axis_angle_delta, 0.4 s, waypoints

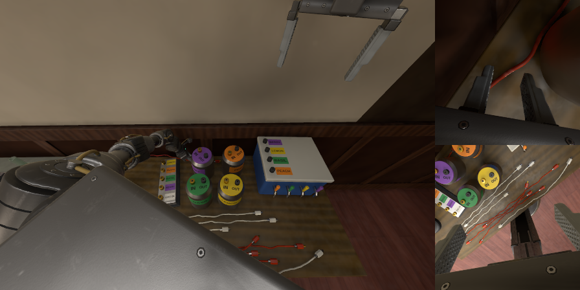R 457 12 1495, 0 0 -100, 0 -100 0, 110. L 539 473 772, 31 -24 -92, -61 -79 0, 35. Base. Camera 118 37 1609, 56 30 -77, 47 -88 0

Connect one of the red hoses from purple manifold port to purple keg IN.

right position: 0.0 0.0 0.0
left position: -0.2 0.1 -3.7; rotation: 0.06 -0.02 -1.00 6.3
base: 0.0 0.0 0.0
